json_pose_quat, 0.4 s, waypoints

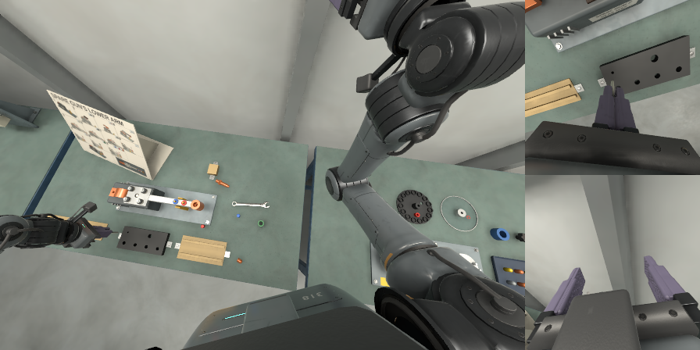R 538 -240 669, 99 0 -14, 0 -100 0, 94. L 335 564 137, 0 1 -100, -78 -63 -1, 5. Base. Camera 211 -11 826, 30 -7 -95, -21 -98 0
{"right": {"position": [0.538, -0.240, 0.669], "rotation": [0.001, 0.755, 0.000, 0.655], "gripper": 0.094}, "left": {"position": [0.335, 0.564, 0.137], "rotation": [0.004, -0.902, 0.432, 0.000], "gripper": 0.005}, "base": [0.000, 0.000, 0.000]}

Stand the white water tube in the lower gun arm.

{"left": {"rotation": [0.004, -0.902, 0.433, 0.000], "gripper": 0.000}, "base": [-0.025, -0.038, 0.014]}
